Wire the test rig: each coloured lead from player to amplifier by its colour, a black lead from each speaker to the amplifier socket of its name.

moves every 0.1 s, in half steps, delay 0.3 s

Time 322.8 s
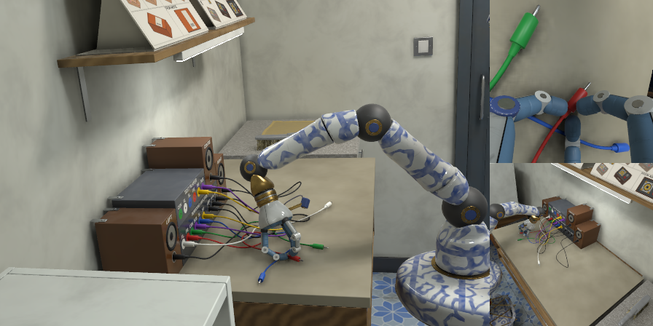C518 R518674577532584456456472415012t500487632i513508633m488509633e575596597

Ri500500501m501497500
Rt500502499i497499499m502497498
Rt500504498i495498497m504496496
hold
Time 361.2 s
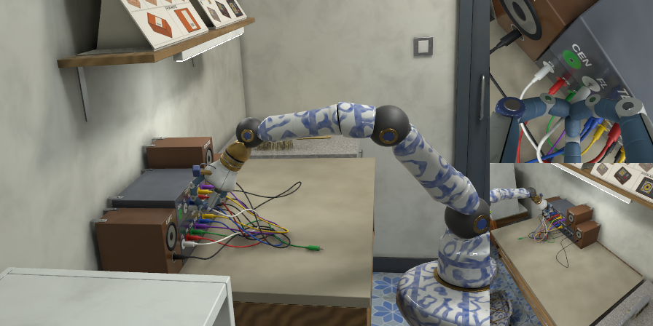C518 R462642591441580511491479597000t500491633i505503630m492506634e578591568

R497500501t500517487i484490485m520486479
R495502503t500523479i476486473m528482466
R491502503t500524477i475486471m529482463
R486502504m529481463
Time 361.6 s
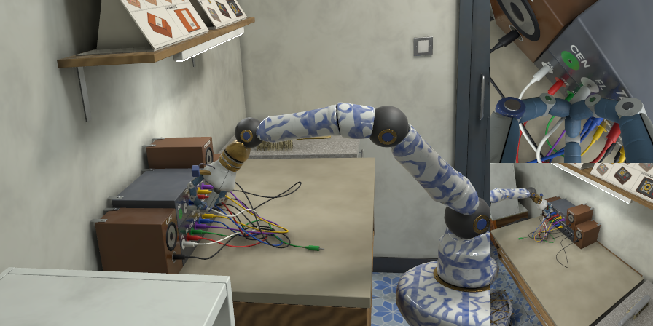C518 R461642592441580512491479597000t500491633i505503630m492506634e578591568

R482504504t500524477i476485471
R479506506
R477506507
R478506508
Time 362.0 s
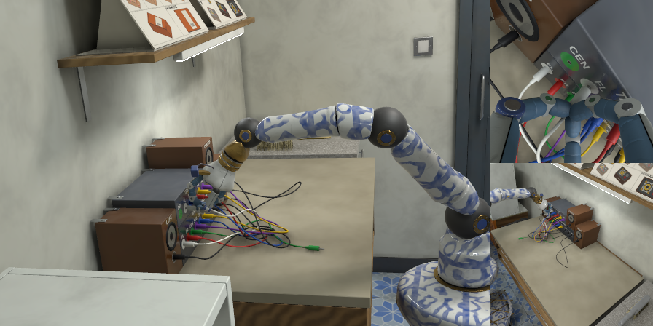C518 R461642592441580511491479597000t500491633i504503630m492506634e577592568

hold
R481506506
R488504504
R495502503
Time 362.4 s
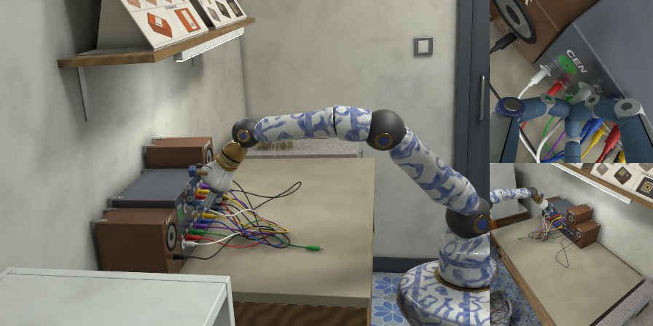C518 R459642592441580511490479597000t500491633i504503629m492506634e575594568

R499500502
R501500503
R501500503
hold
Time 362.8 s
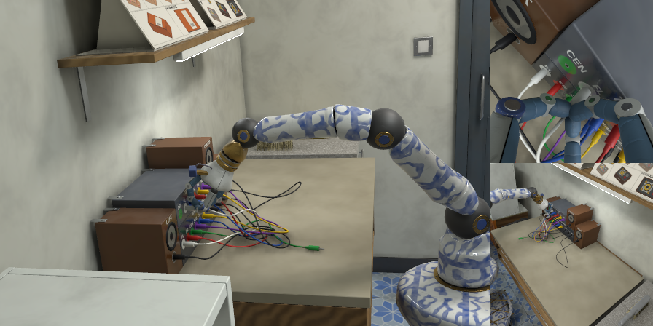C518 R459642592441580511491479597000t500491633i504503630m492506634e576593568

hold
Rt500522480i478487475m527482467
Rt500510490i490494489m515489483
Rt500494498i507503500m497499495
Rt500488501i513507503m490504499
Rt500487501m488504500
Rt500491501m488506502
Rt500498500m492504501
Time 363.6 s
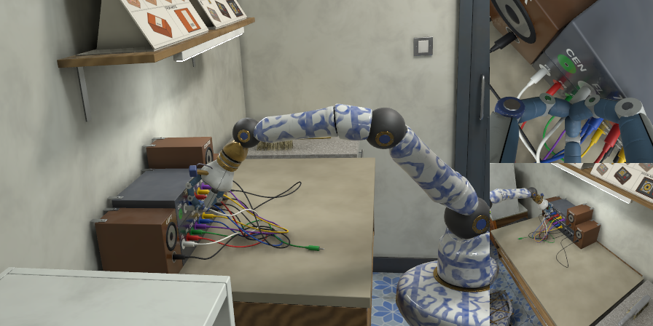C518 R460642592441580512491479597001t500490632i505503629m493506633e576593568

Rm494503500
R502500501m496502501
R504500499i502501501m498501501
R509496497m500500501
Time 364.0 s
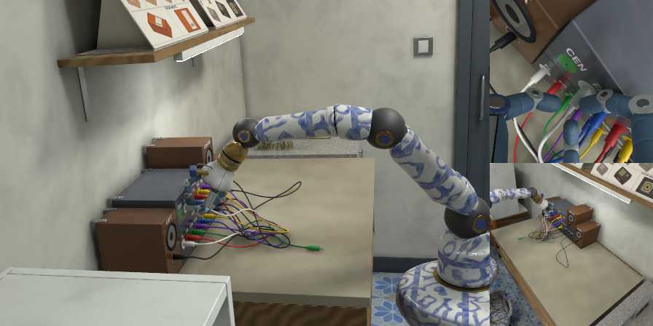C518 R460642592441580512491479597025t500479633i516509632m481510632e577593568

R516492497i501500500
R523484495m502500501
R527474494m503499500
R527468494
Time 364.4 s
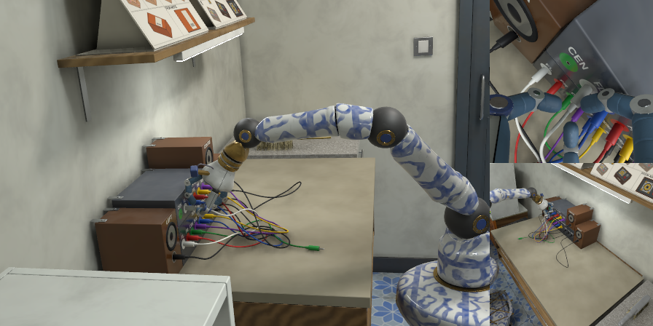C518 R461642592441580512491479597027t500480633i517510633m479512633e577592568

R525470496
R516478497m502499500
R507490498
hold
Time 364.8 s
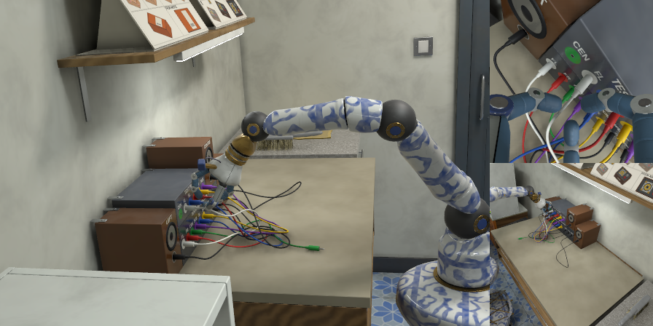C518 R466637591440579512491479597026t500480633i518510633m481511633e583588567

hold
R515498501501498498500
R534498501501492498500
R547504503501472498500
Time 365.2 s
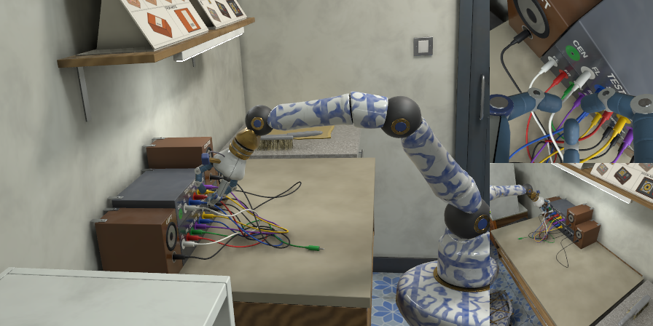C518 R468634590441580512491479597024t500480633i518510633m483510633e585586567

R553514505501452496500
R552520509502440494500
R549522506502436494500
R542522506502434494500
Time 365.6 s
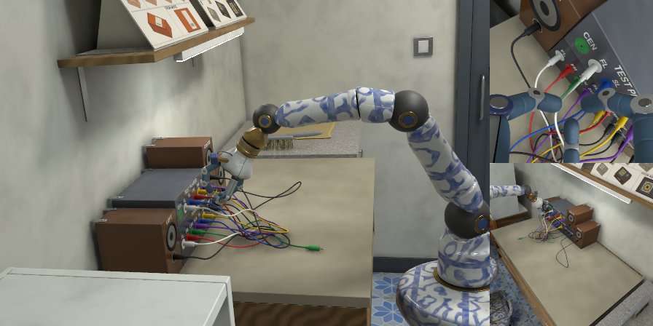C518 R474635590440580506482479596024t500480633i518510633m483510633e591583570

R540522505504434495500
R539520504503434497500
R537520504503436497500e475514523
R534520505503434497500e467518523
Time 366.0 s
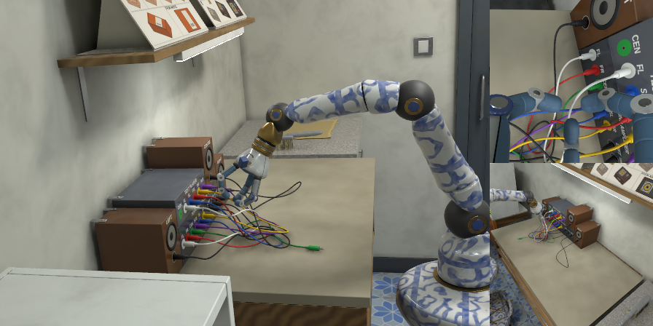C518 R485639590446582482441478577024t500480633i518510633m483510633e596580579

R532520504503436497500
R532520504503436497500
R533520503503434497500
R534520501504434499500
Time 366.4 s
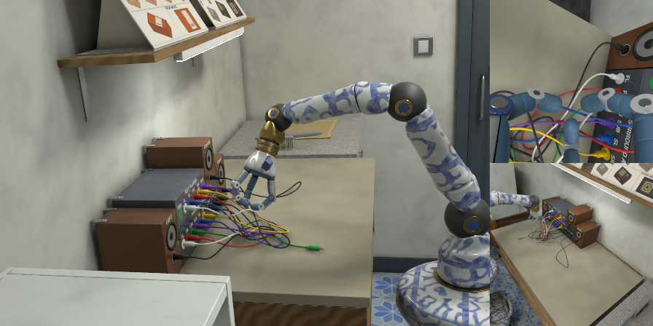C518 R493644591461584462411477540024t500480633i518510633m483510633e592582585

R534520501504436501500
R534520501504434501500
R534520501504436501500
R535520501504436501500
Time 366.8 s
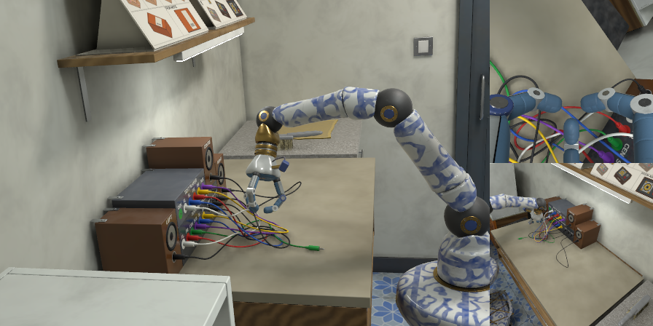C518 R501648591483586451403477494024t500480633i518510633m483510633e586586590

R536520499504436501500
R538522500502434501500
R538522500502436501500
R540526499501436503500
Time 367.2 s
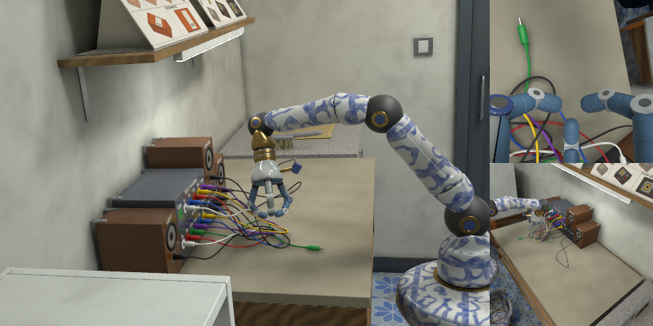C518 R509652591506587451417477449024t500480633i518510633m483510633e581590593

R543530497499438502500
R542532499496446499500
R536532499494458494500
R529528501494476492500
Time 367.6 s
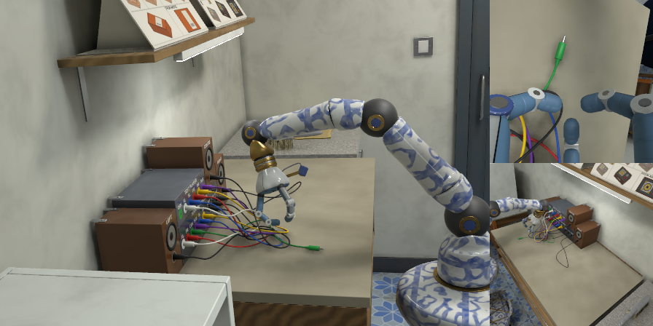C518 R518657591527588460451477416024t500480633i518510633m483510633e578592593

R523520501494492492500
R515510501
hold
hold
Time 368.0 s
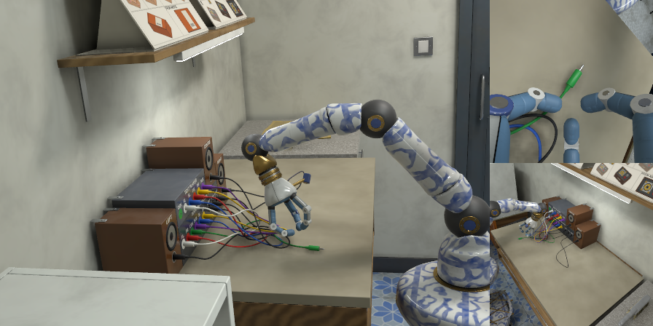C518 R526664591541585467478474406024t500480633i518510633m483510633e577593592

hold
R504506495
R513514487e506492487
R516522482
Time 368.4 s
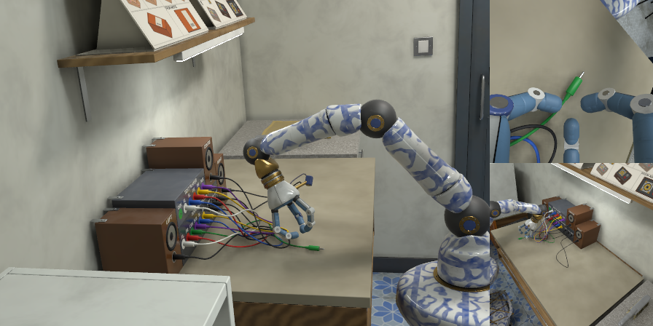C518 R528665591542584466478473406024t500480633i518510633m483510633e577593593

R516526482
R512528489
R508526494
R503522497
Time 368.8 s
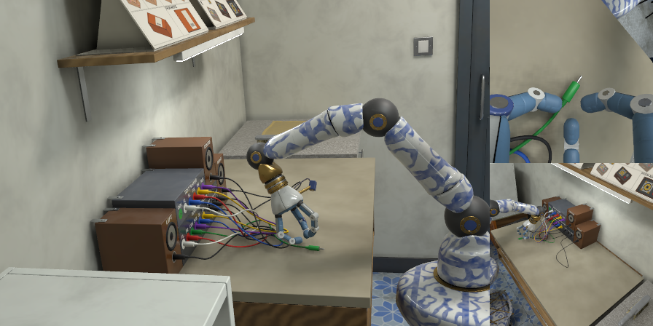C518 R530669589542584466478473406024t500480633i518510633m483510633e578592591

R500516500
R500508500
hold
Rm499500500
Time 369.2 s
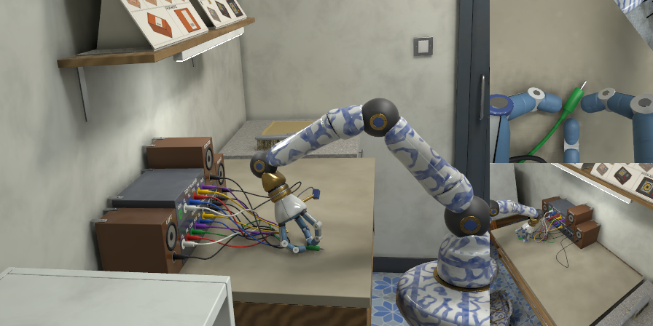C518 R532674587542584466478473406024t500480633i518510633m483510633e578591591

hold
Rt500502501i497499500m502498500
R498506499t500505500i495498500m504497500
hold
Rt500504500i495497500m504497500
Rt500504501i500499500m504497500
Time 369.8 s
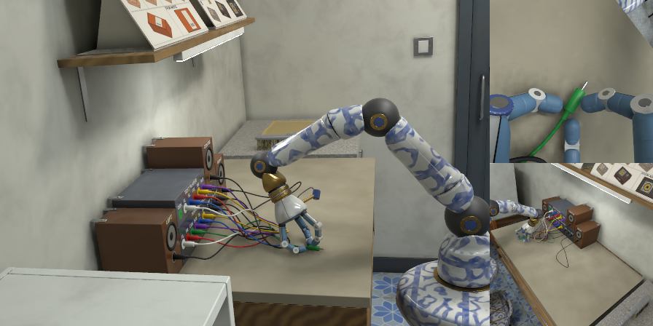C518 R532674588542584466478474406023t500481632i517510633m484510633e578591590

Rm504497500
Rt500501500m504497500
Rt500501499i497498499m502498499
Rt500503497i494497497m505497496
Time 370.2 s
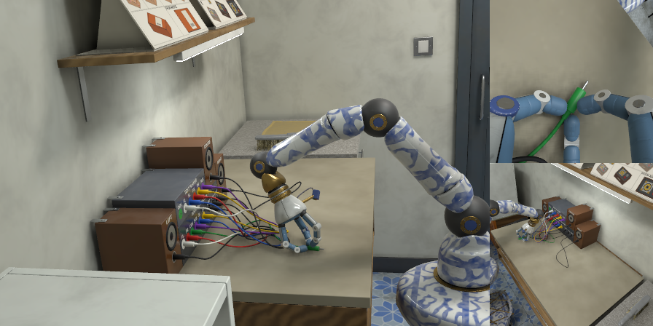C518 R532674588542584466478473406013t500486632i514508633m488507633e578592591

hold
Ri494497497
hold
hold
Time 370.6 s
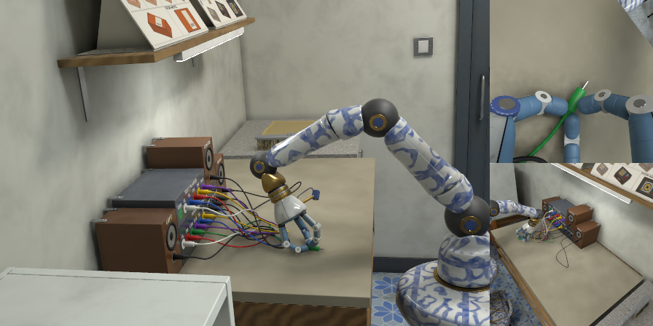C518 R532674588542584466478473406011t500487633i514508632m490506633e578592591

R500492500
R500482500
R502472501t500503499m503497497
R500466500i498499500m504496497
